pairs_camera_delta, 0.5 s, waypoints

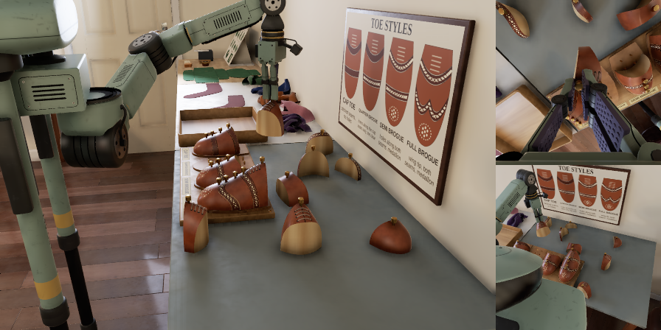R 70 -209 1208, 1 92 39, -44 35 -82, 9. Base. Camera 1312, -1 -92 -39

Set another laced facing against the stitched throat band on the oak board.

position x=-77 y=-42 z=+90 rotation rx=+0.7 ry=+37.6 rz=+15.9 grip=-9
